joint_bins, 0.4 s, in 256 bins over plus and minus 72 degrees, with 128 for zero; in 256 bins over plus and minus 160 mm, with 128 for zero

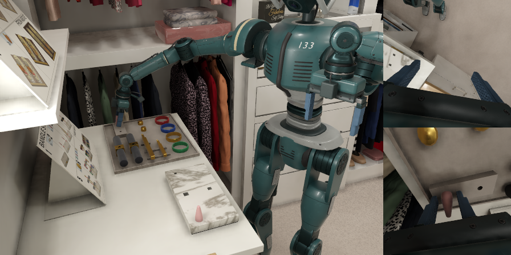R joints 47 76 -70 53 97 -50 -6, 422 -686 40, 28 -10 -96, 35 94 0, 40. L joints 117 71 -90 131 -66 103 -117, 308 267 335, 0 0 -100, 0 100 0, 110. Torso joints 507. Base. Camera 1034 617 710, -56 -69 -46, -77 64 -4

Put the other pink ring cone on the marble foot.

128 128 128 128 128 128 128 0 128 128 128 128 128 128 128 255 128 128 128 128
